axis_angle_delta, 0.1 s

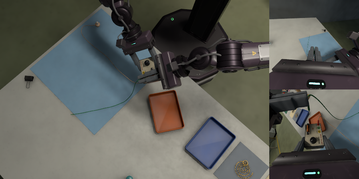R 538 -11 152, 23 72 -66, 50 -67 -55, 60. L 620 11 226, 56 -62 -55, -66 -74 17, 4. Camera 882 152 1060, -25 -16 -95, -57 82 1

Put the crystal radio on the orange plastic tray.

right position: 0.0 0.0 0.0; rotation: 0.93 -0.37 0.06 0.1; gripper: 5.0
left position: -0.2 -0.2 -0.3; gripper: 0.0
